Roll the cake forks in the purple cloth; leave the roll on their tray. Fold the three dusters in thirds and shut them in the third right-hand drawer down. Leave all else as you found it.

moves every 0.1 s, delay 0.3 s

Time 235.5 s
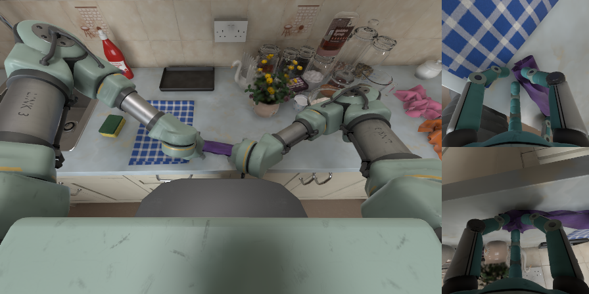C560 R523632319500587550422469554024t500480647i517510646m483510646e585571318 L478633325501591541526460588024t500520646i517490646m483490647e424541323 E500560

R500495497498500499500 L500496498499500500500
R500491496496500499500 L499493497498500500500
R500485495493500500500 L499488496496500500500
R501482494491500500500 L498485496494500500500
R503480495489498500500 L498483495493500500500
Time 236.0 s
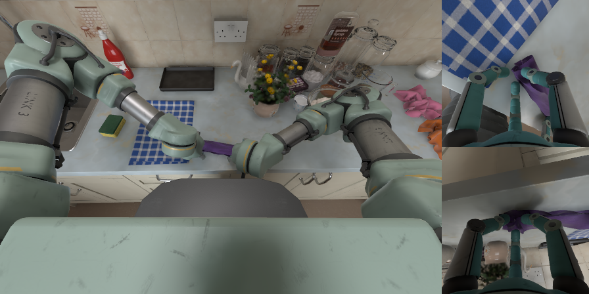C560 R523632319501587549422470555024t500480647i517510646m483510646e585570319 L478632325501592540526461588024t500520646i517490646m483490647e423541323 E500560

R505482496488496499500 L497483495493499500500
R507486499488492498500 L497485496492497500500
R508489501488489498500 L495487498490494499500
R509491502487487498500 L494489500489492499500
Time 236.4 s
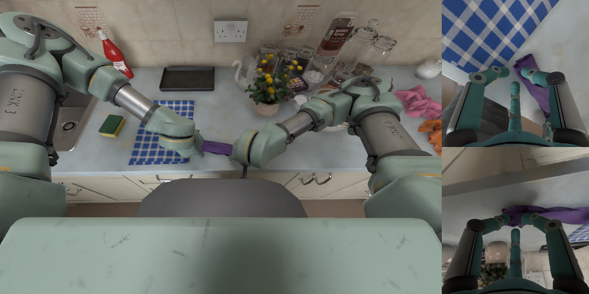C560 R524626317500593537421478556024t500480647i517510646m483510646e588562319 L478627323501594533526468591024t500520646i517490646m483490647e420536321 E500560

R509491502487486498500 L493489500488491499500
R509491502487486497500 L493490500488491499500
R509491502488486497500 L493489500488491499500
R509491502488486497500e512496495 L492490500489491499500
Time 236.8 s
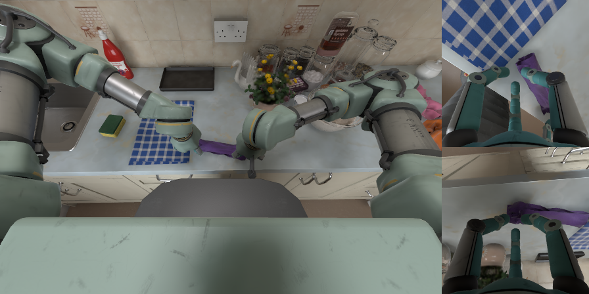C560 R527623317499597523413488547024t500480647i517510646m483510646e596559317 L475623323499598521518479596024t500520646i517490646m483490647e415534319 E500560

R509492502488487498500e510498495 L493490500489491499500
R508493501489489498500e508500496 L494491500490493499500
R506494501492491499500e504497498 L496493500492494499500
Re501500499 L497495499
